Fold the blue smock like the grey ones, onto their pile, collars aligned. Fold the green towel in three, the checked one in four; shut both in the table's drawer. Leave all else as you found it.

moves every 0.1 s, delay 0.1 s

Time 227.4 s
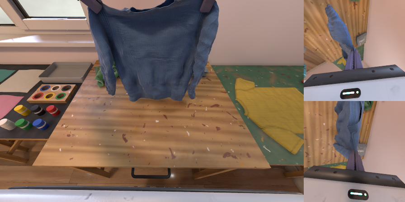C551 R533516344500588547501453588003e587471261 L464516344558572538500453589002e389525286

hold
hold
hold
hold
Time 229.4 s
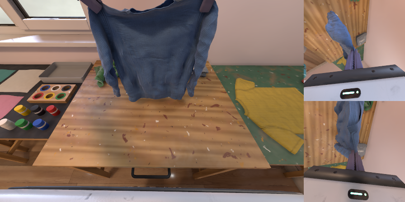C551 R533516344500588547501453588003e586471262 L464516344557573538500453589002e389525286

hold
hold
hold
hold
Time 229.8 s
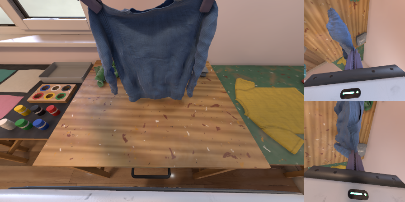C551 R533516344500588547501453588003e586471262 L464516344557573538500453589002e389525286

hold
hold
hold
hold
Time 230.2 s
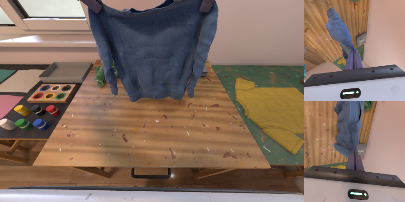C551 R533516344500588547501453588003e586471262 L464516344557573538500453589002e389525286

hold
hold
hold
hold
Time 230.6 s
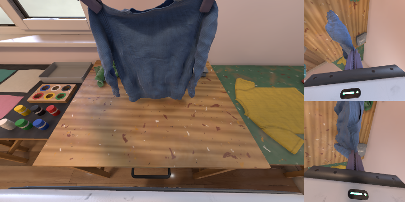C551 R533516344500588547501453588003e586471262 L464516344557573538500453589002e389525286

hold
hold
hold
hold
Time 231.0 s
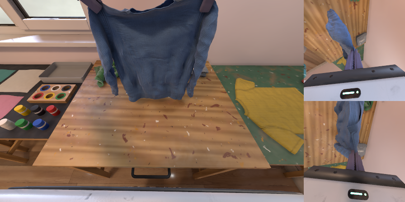C551 R533516344500588547501453588003e586471262 L464516344557573538500453589002e389525286

hold
hold
hold
R500500496499499501500 L500500496499500500500
R500500491498499502500 L500500491498500500500
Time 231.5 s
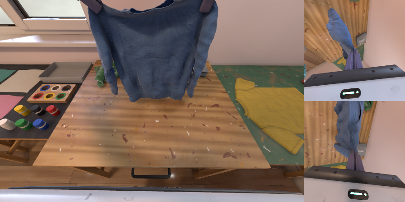C551 R533516344500588547501453588003e586471262 L464516344557573538500454589002e389525286

R500499486497499503500 L500499486497500500500
R500498482496499503500 L500499482496500500500
R500499477495498504500 L499499477495500500500
R500499473494498506500e519509497 L499499472494501500500
